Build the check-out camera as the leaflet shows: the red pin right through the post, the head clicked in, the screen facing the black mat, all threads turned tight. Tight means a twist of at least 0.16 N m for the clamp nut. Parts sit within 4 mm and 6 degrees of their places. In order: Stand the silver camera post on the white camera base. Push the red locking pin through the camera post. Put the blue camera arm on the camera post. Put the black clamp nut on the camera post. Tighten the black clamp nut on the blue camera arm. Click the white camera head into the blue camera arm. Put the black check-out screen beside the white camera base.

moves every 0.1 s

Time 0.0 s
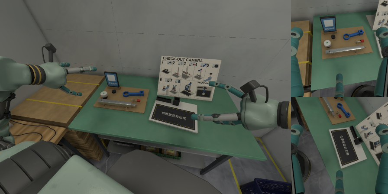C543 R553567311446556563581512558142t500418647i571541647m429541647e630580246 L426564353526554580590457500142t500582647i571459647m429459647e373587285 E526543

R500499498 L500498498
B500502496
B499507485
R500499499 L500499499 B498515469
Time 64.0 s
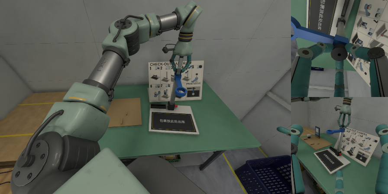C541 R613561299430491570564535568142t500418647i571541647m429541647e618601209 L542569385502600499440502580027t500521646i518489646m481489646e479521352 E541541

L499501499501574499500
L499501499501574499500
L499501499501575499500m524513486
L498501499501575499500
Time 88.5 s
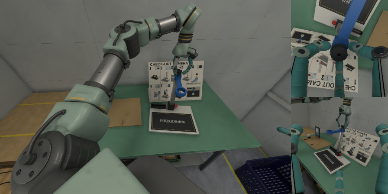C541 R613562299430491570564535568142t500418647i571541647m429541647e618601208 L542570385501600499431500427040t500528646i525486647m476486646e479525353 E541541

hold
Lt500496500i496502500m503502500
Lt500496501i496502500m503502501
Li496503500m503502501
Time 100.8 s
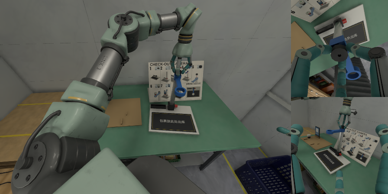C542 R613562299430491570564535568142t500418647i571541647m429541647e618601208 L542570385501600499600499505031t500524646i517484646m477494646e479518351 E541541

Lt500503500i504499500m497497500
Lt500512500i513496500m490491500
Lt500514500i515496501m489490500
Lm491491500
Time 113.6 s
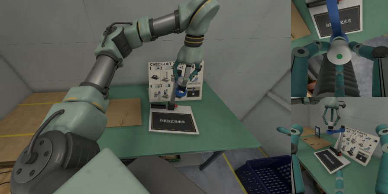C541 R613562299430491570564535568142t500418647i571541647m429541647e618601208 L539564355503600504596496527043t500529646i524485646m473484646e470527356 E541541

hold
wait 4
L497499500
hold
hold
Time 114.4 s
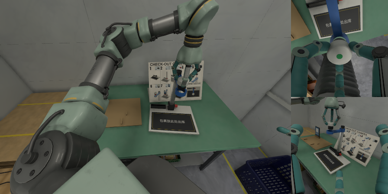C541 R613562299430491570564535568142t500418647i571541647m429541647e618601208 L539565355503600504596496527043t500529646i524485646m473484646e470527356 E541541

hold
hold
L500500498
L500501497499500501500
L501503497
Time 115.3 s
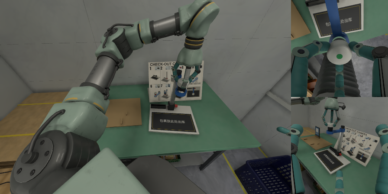C541 R613562299430491570564535568142t500418647i571541647m429541647e618601208 L539566354502600502596497527043t500529646i524485646m473484646e471528356 E541541

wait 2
L499500499
L499502499
L499506499
L498509499i468516481m533519480
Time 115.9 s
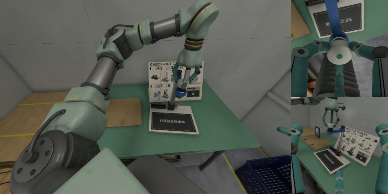C541 R613562299430491570564535568142t500418647i571541647m429541647e618601208 L540567354502600502596498527043t500529646i524485646m473484646e471528356 E541541

L498511499
L498511500500501500500
L499507500
hold
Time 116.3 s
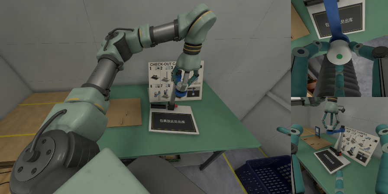C541 R613562299430491570564535568142t500418647i571541647m429541647e618601208 L539571354502600502597498526043t500528646i524485646m473484646e470531357 E541541

hold
L499499499
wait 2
L499502499
L499505499
L499510498501500499500
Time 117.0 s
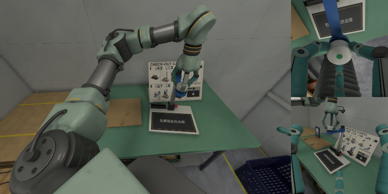C541 R613562299430491570564535568142t500418647i571541647m429541647e618601208 L539572354502600502597498526043t500528646i524485646m473484646e470531357 E541541

L499512498
L498513497502500499500
L498513497502500500500
L498512498502500500500
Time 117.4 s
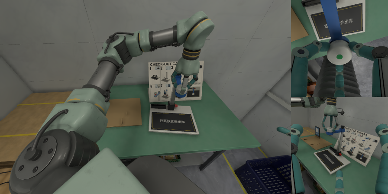C541 R613562299430491570564535568142t500418647i571541647m429541647e618601208 L540575354503600504597496526043t500528646i524485645m473484646e470534358 E541541

L498513499
L498510500
L498507500i470519482m533519481
L498500501498500501500
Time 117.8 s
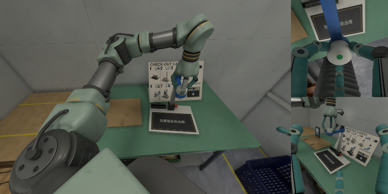C541 R614562300430491570564535568142t500418647i571541647m429541647e618601209 L540576354503600506597495525042t500528646i524485645m473484646e470534358 E541541

L498495502496500501500
L499491503495500501500
L499488504495500501500
L499488503495500501500
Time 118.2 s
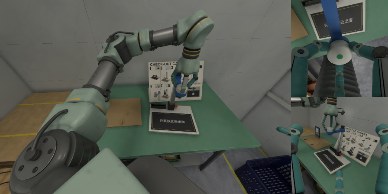C541 R614562299430491570564535568142t500418647i571541647m429541647e618601209 L540574354502600502597497526042t500529646i524486645m473484646e470533358 E541541

L498489502
Li469518481
hold
hold
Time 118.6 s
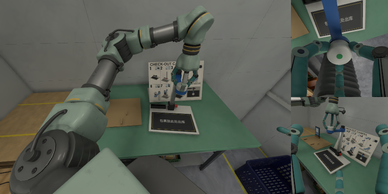C542 R613562299430491570564535568142t500418647i571541647m429541647e618601208 L539572355501600498597499526043t500529646i525486645m473484646e470531357 E541541

L499498499t500480491i475514487m525515487
L499499498501500499500t500493498i491505497m509506497
L499501497502500499500t500501500i501500500m499500500
L499502497503500499500t500502500i502499500m498499500
L499502497503500500500t500503500i502499500m498498500
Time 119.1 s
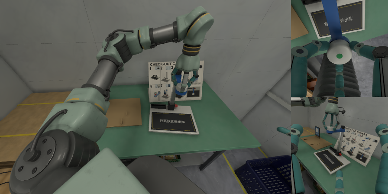C542 R613562299430491570564535568142t500418647i571541647m429541647e618601208 L539572355502600500597498526047t500531646i527485646m471483646e470532357 E541541

L499500498503500500500t500503500i503498500m497498500
L498495498t500507500i506497500m495497500e504501500
L497488499502499500500m496498500
L492480502503498499500i504498500
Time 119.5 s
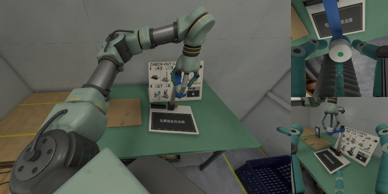C541 R613562299430491570564535568142t500418647i571541647m429541647e618601208 L539572354502600502597497526058t500537646i532482646m467480646e470532357 E541541

L485475507506495497500
L473474513511492495500
L462476519516488492500
L451480525520485490500
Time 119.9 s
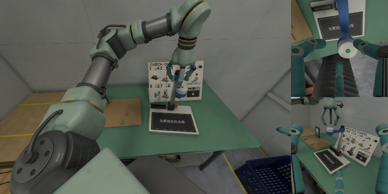C541 R613562299430491570564535568142t500418647i571541647m429541647e618601208 L533565358506599512594490532061t500539646i533481646m466480646e463528357 E541541

L443484530523483487500
L438487533525482485500
L437489533525481483500
L437491532523482483500
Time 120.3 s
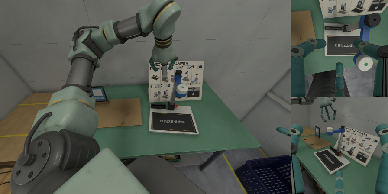C541 R613562299430491570564535568142t500418647i571541647m429541647e618601208 L516560369516591539583467544061t500539646i533481646m466480646e441530356 E541541

L437494531520482482500
L436499529513484482500
L435505526506485482500
L434512522497486482500
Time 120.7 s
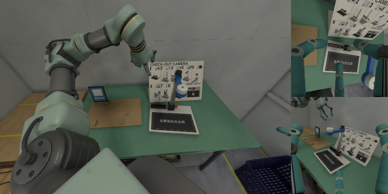C541 R614562299430491570564535568142t500418647i571541647m429541647e618601208 L496559379524578557566444550061t500539646i533481646m466480646e417539349 E541541

L434518520491487482500
L434522517485488482500
L434523516483489483500
L433524515481489483500
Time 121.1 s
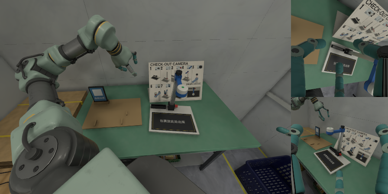C542 R617562296430491570564535568142t500418647i571541647m429541647e622601205 L479566382531580551547440565061t500539646i533481646m466480646e400549333 E541541

L433524515480489484500
L433525515479489484500
L434525516479488484500e475510470
L434525516479488485500e483508476
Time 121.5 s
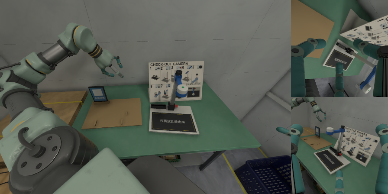C542 R617562296430491570564535568142t500418647i571541647m429541647e622601205 L459574387541584537528450582061t500539646i533481646m466480646e389552320 E541541

L434525516479488486500e489507483
L433524515479488487500e494503491
L434525515478488488500e500501500
L434525515478488489500
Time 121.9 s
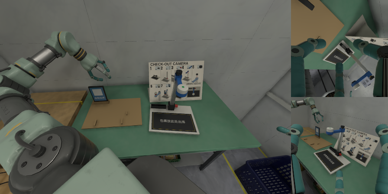C542 R617561296430491570564535568142t500418647i571541647m429541647e622601205 L438582392550584523510468594061t500539646i533481646m466480646e386554315 E541541

L436526515478489489500
L442527513480490490500
L449529512482491492500
L461528508486493494500
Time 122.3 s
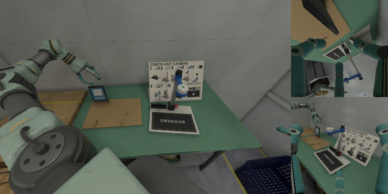C542 R617561296430491571564535568142t500418647i571541647m429541647e623601205 L420591396558581509497491600061t500539646i533481646m466480646e389553320 E541541

L472526506491495497500
L484521502495497498500
L493515500
L497508499
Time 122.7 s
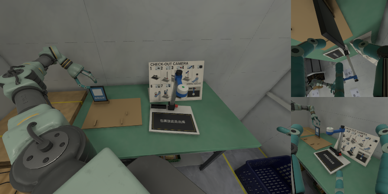C542 R618562296430491571564535568142t500418647i571541647m429541647e622601205 L413599397560580505492500600061t500539646i533481646m466480646e394553326 E541541

hold
L500500499
hold
hold
hold
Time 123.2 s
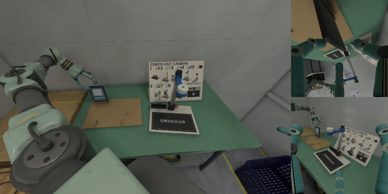C542 R617562296430491571564535568142t500418647i571541647m429541647e622601205 L412600398560580505492500600061t500539646i533481646m466480646e394553326 E541541

hold
L501498498
L502498497
hold
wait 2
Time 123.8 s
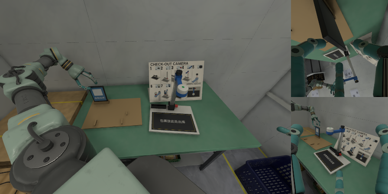C542 R617561296430491570564535568142t500418647i571541647m429541647e622601205 L413600397560580505492500600061t500539646i533481646m466480646e394553326 E541541

hold
L500502498
L500507498t500492499i490506498m510506498
L500515498500500501500t500498500i498501500m502502500
L500521498t500493499i491505498m509506498
